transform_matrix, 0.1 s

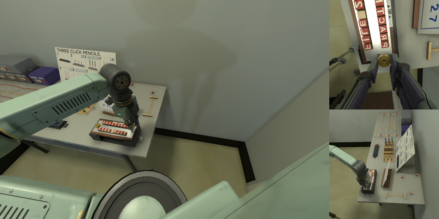R 567 -21 893, 0 0 -100, 73 -68 0, 23. Base. Camera 227 -31 1338, 61 -27 -75, -41 -91 0
matrix: 0.682 0.731 0.002 0.567 0.731 -0.682 -0.001 -0.021 0.001 0.003 -1.000 0.893; gripper: 0.023
base: 0.000 0.000 0.000

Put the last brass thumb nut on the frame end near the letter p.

matrix: 0.644 0.765 0.003 0.557 0.765 -0.644 -0.002 -0.012 0.000 0.004 -1.000 0.882; gripper: 0.000
